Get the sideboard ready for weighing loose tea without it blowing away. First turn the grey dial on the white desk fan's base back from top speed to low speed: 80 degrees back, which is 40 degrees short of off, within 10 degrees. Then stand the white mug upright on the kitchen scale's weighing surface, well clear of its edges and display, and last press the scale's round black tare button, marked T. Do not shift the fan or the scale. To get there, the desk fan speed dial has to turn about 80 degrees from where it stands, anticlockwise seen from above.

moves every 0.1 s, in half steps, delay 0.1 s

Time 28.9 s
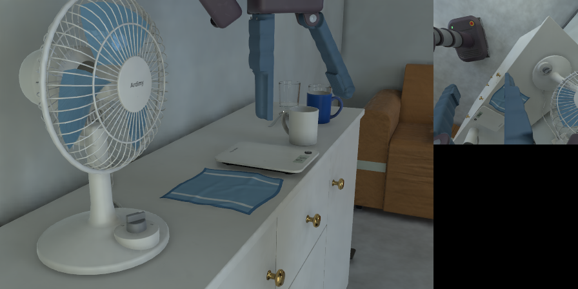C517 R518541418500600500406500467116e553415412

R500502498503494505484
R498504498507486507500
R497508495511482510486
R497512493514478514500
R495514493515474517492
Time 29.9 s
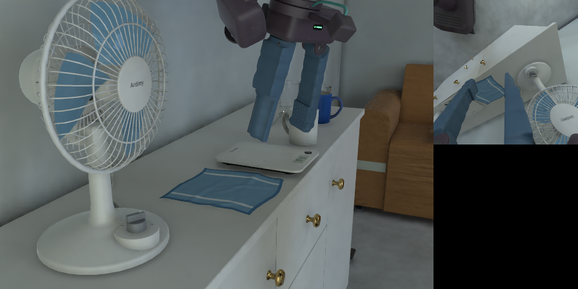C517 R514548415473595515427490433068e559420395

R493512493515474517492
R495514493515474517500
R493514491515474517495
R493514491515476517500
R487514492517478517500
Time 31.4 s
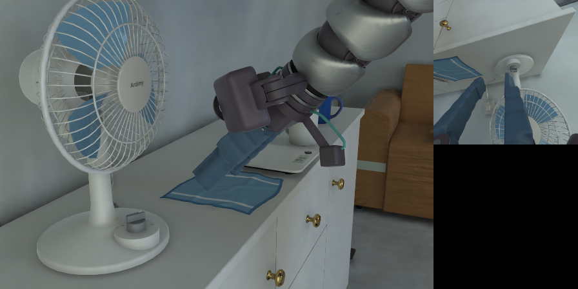C517 R493562410440571537447499415055e570461358

R483506493501504504500e468502507
R483508493501504504500e460498508
R482504497501502504500e466502511
R484502499503502505500e472504508
R482504499505504505500e466508507
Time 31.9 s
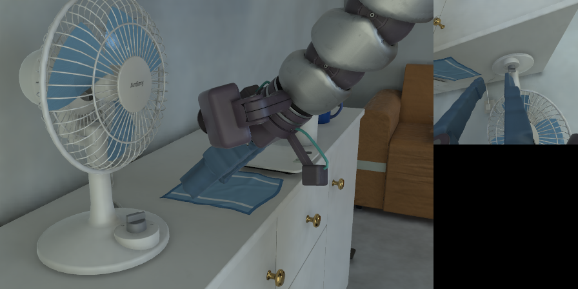C517 R488565409439567541443499418055e561461360

R459516493508510511500e446528509
R433526489514516516500e425558510
R427530490513518518500e430578507
R435526489513514518500e450582496
R451516490509508518500
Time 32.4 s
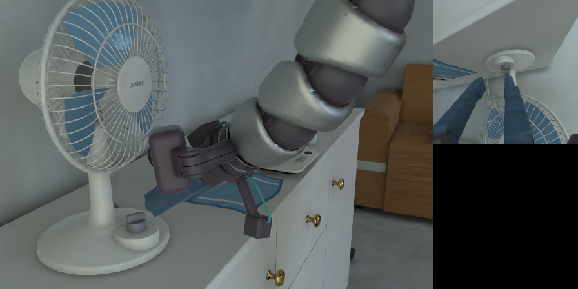C517 R472572408441556559431502428055e543475362

R467506491506502513500
R485500495503498509500
R493496493501496506500
hold
hold
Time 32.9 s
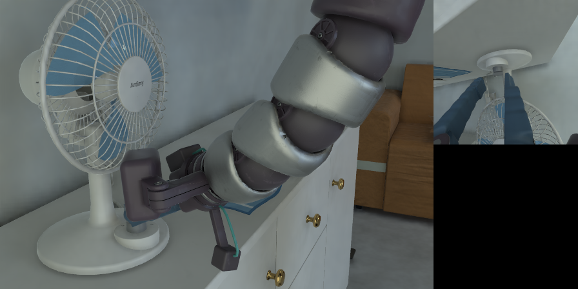C517 R468574407439550561429501429055e541481361

hold
hold
hold
R502494500
hold
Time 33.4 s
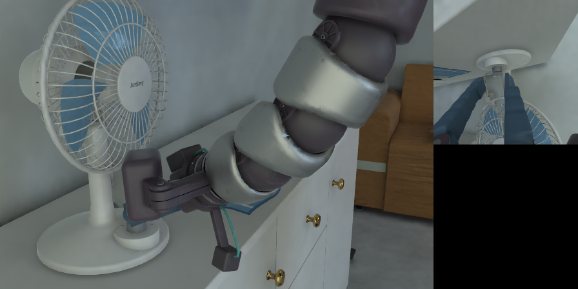C517 R467573407438550561430500429055e541481361

hold
hold
hold
hold
hold
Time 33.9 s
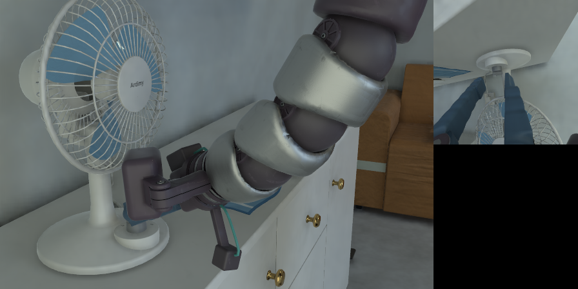C517 R467573407438550561430500429055e541481361

hold
hold
hold
hold
hold
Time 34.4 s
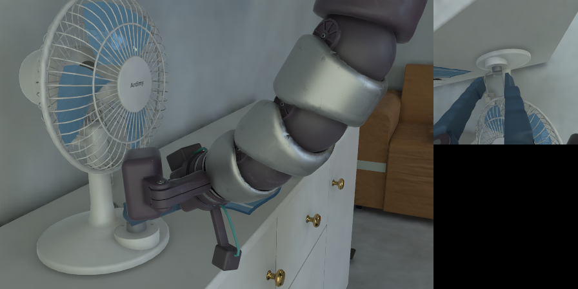C517 R467573407438550561430500429055e541481361

hold
hold
hold
hold
hold
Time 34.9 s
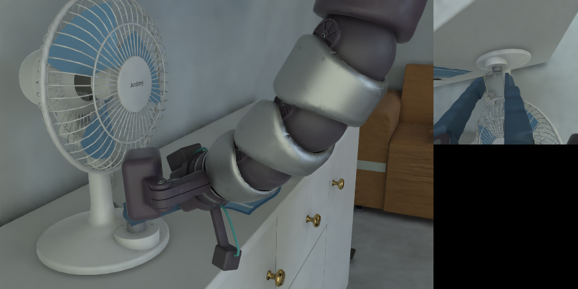C517 R467573407438550561430500429055e541481361

hold
hold
hold
hold
hold
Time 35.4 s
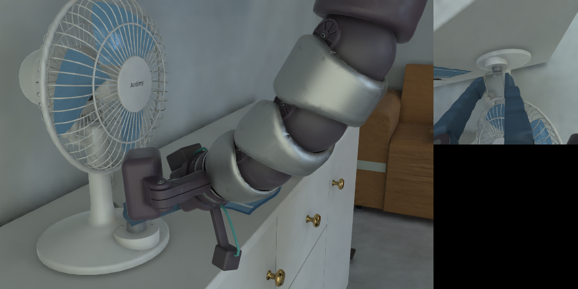C517 R467573407438550561430500429055e541481361

hold
hold
hold
hold
hold
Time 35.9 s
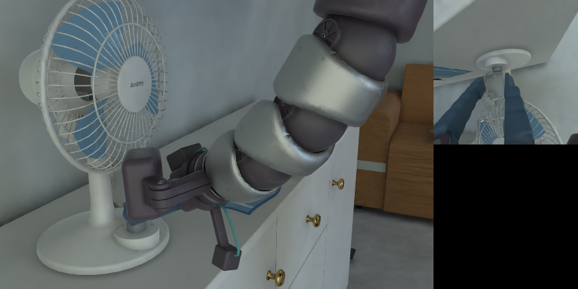C517 R467573407438550561430500429055e541481361

hold
hold
hold
hold
hold
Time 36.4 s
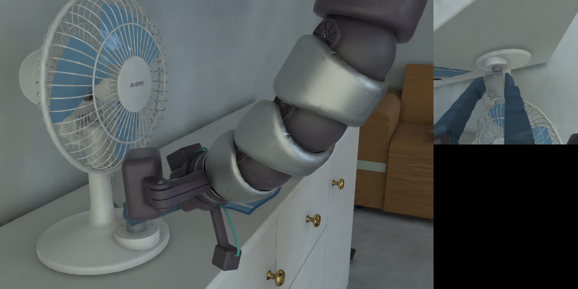C517 R467573407438550561430500429055e541481361

hold
hold
hold
hold
hold
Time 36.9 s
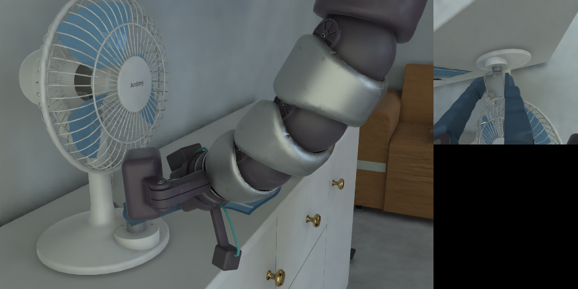C517 R467573407438550561430500429055e541481361

hold
hold
hold
hold
hold
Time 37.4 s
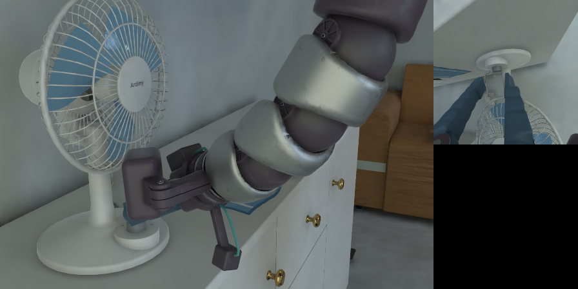C517 R467573407438550561430500429055e541481361

hold
hold
hold
hold
hold
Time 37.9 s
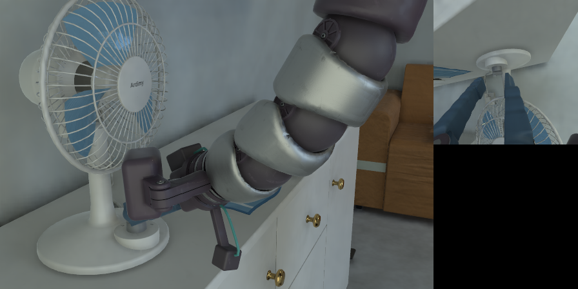C517 R467573407438550561430500429055e541481361

hold
hold
hold
hold
hold
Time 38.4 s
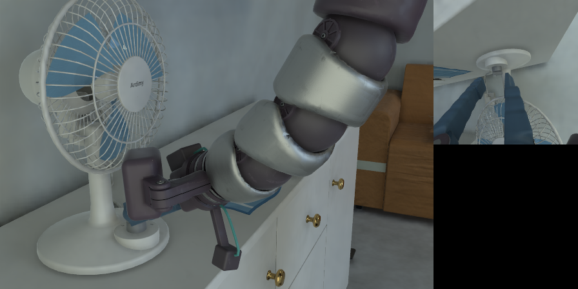C517 R467573407438550561430500429055e541481361

hold
hold
hold
R497498504502500502497
R494502509502500502493
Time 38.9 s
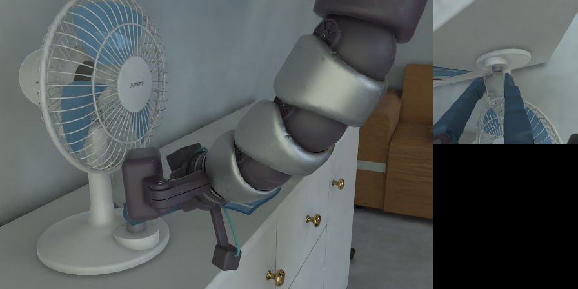C517 R467573407438549561430500429054e541482361

R489508518505500505500
R483512528507500507495
R483516532509500508500
R483518532509498510495
R484512524505498509500
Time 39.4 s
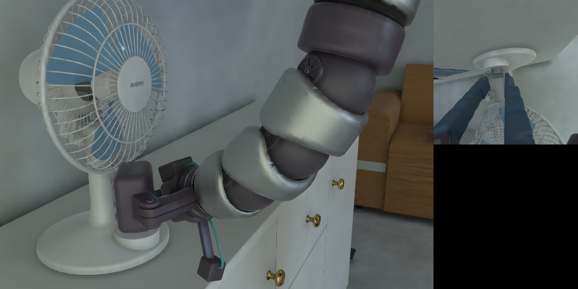C517 R462577414436542565429500430038e538492366

R490508523503498505500
R497504516504498503500
R500500510
R502498502
hold
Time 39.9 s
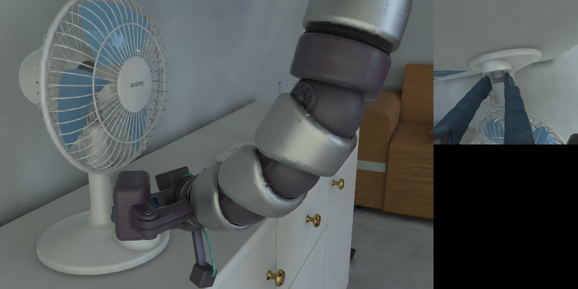C517 R460579418435539565429500429038e537496370

hold
R502498500500500500484
hold
hold
hold
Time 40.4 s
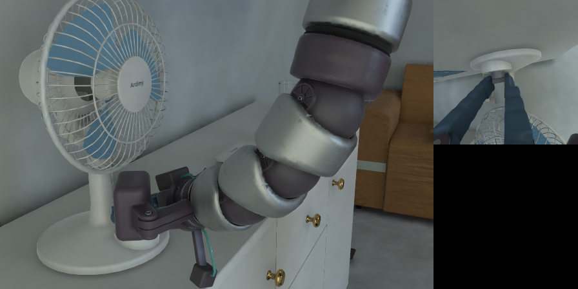C517 R460579418435539565429500429030e537496370

R502496500500496500500
R502496498500490500500
R501496496500484500500
R501496494500476502500
R501496492500468502500
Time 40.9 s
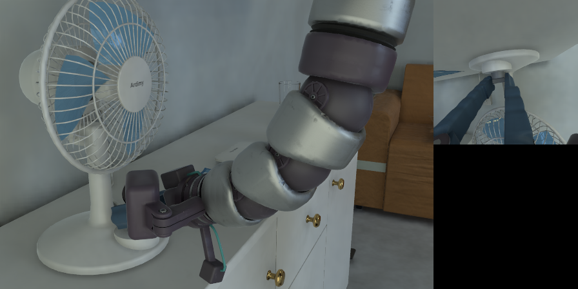C517 R460579417426539556440500420030e540494373

R501496492498466500500
R501496494498468500500
R501496494500468500500
R501496492500468500500
R501496492500468500500
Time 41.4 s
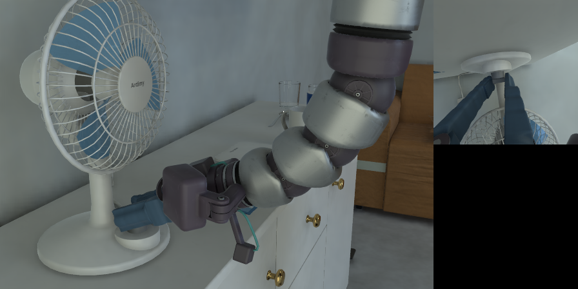C517 R461579415412539528470500405030e546492387

R501494494500468500500e498498561
R501494494500466500500
R501496492500466500500e487496577
R501496494500468500500e486498585
R501496492500466500500
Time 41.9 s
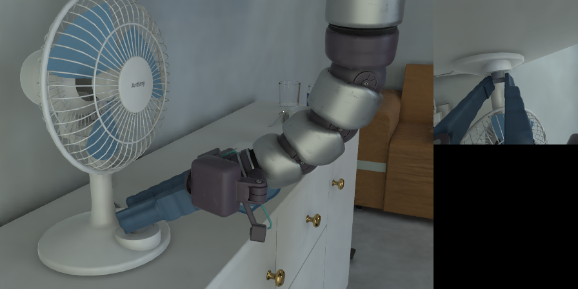C517 R462579413408539498502500400030e546492406

R503496492498466500500
R503494492498466500500
R503494492498466502500
R505492493498466502500
R507492493497466504500
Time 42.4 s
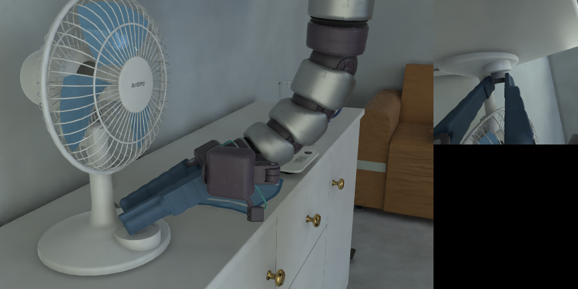C517 R463580411414540468535500406030e547492437

R509490493498472502490
R511490498500480502500
R508490499500490502500
hold
hold
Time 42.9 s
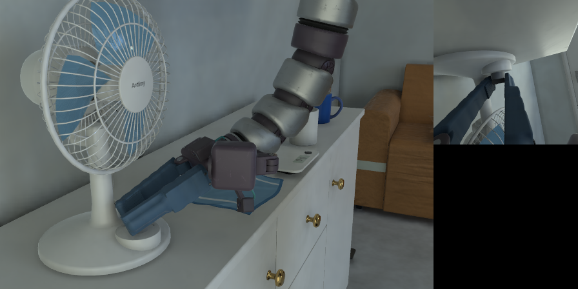C517 R464580411421539453551500414028e548494451

R504490499500500500500
hold
hold
hold
hold
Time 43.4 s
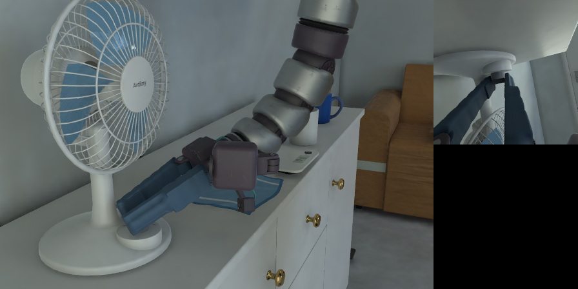C517 R464580411421539453551500414028e548494451

hold
R502490498
hold
hold
hold
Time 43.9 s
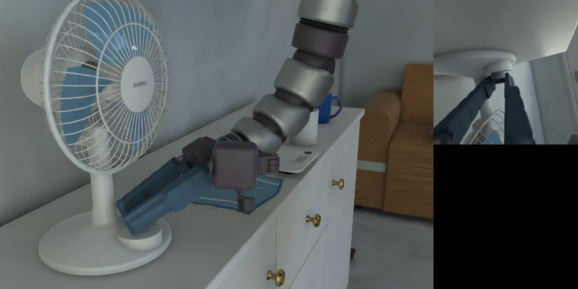C517 R464580411421539453551500414028e548494451

hold
hold
hold
hold
hold
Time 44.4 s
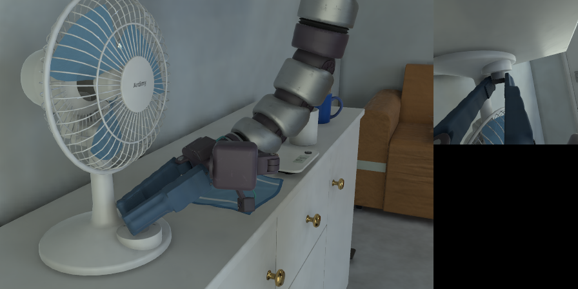C517 R464580411421539453551500414028e548494451

hold
hold
hold
hold
hold
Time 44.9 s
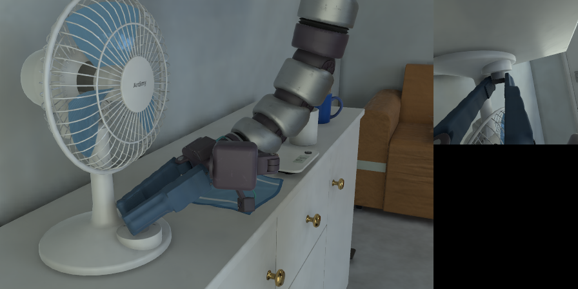C517 R464580411421539453551500414028e548494451

hold
hold
hold
hold
hold
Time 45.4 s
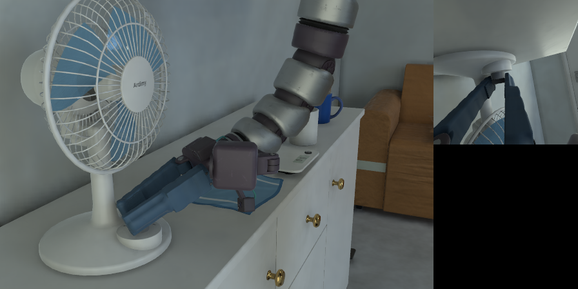C517 R464580411421539453551500414028e548494451

hold
hold
hold
hold
hold
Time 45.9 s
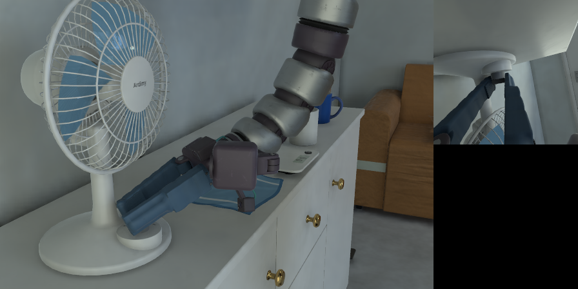C517 R464580411421539453551500414028e548494451

hold
hold
hold
hold
hold
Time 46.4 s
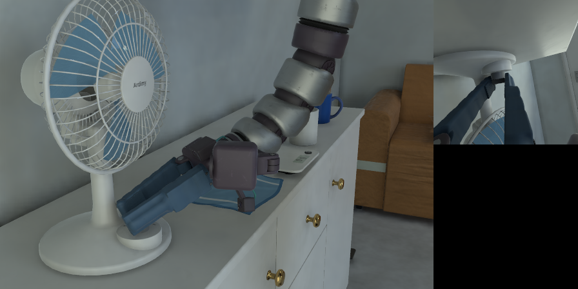C517 R464580411421539453551500414028e548494451

hold
hold
hold
hold
hold
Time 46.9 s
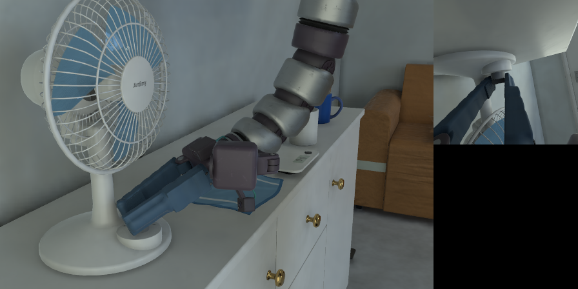C517 R464580411421539453551500414028e548494451

hold
hold
hold
hold
hold
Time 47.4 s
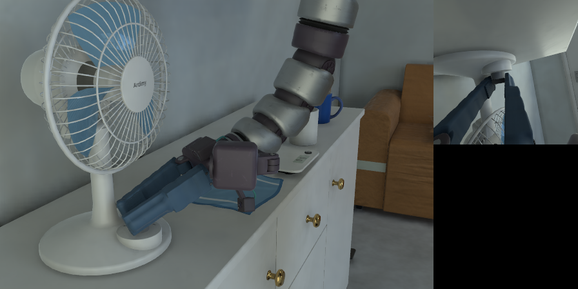C517 R464580411421539453551500414028e548494451

hold
hold
hold
hold
hold
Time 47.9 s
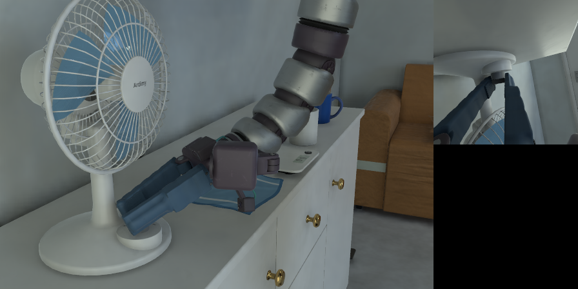C517 R464580411421539453551500414028e548494451

hold
hold
hold
hold
hold
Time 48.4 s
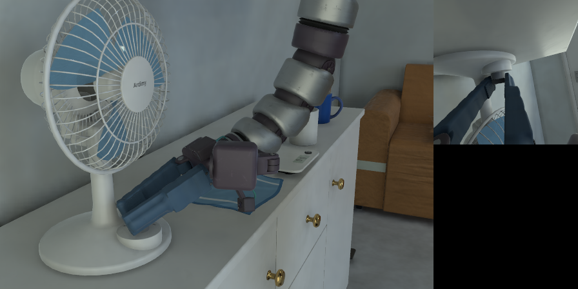C517 R464580411421539453551500414028e548494451

hold
hold
hold
hold
hold
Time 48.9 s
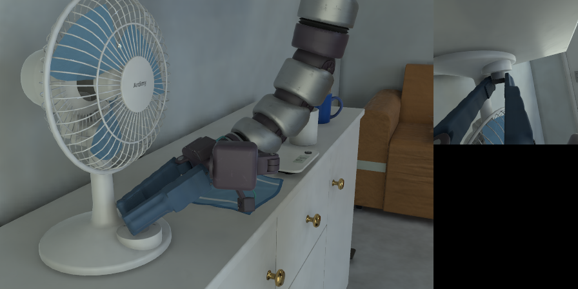C517 R464580411421539453551500414028e548494451

R502494498
R500496498500500500513
hold
R503496496
R503496492
R506494491
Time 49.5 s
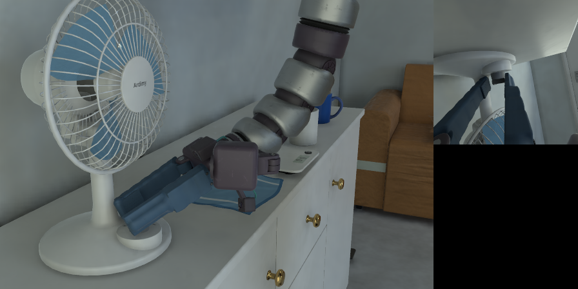C517 R464580411421539453551500414041e548494451

R507490495
R510488500
R517482507
R527474510500500500506
R540468517
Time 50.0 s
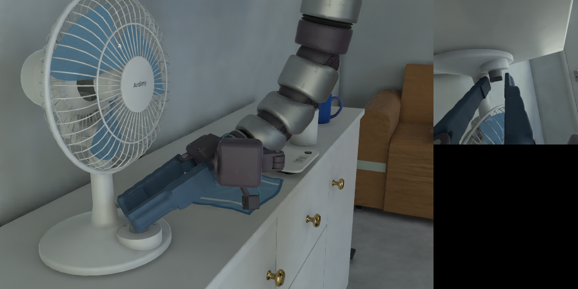C517 R467577411421539453551500414041e549490448

R552466519500500500515
R563468523500500500500
R565468525498502500511
R554466539496510497500
R544472550495518493511
